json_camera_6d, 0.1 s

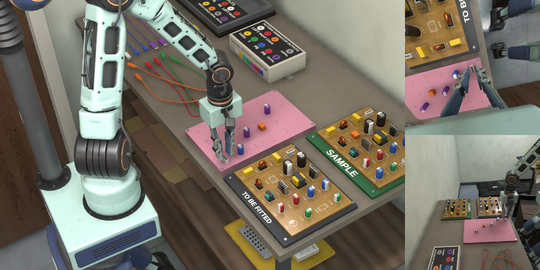R 58 41 1813, 8 73 68, -86 40 -33, 19. Camera 1312, -7 -73 -68
{"arm": {"position": [0.058, 0.041, 1.813], "rotation": [0.511, 0.556, -0.655, -0.856, 0.398, -0.331], "gripper": 0.019}}

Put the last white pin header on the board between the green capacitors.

{"arm": {"position": [0.059, 0.044, 1.815], "rotation": [0.512, 0.557, -0.655, -0.856, 0.398, -0.330], "gripper": 0.019}}
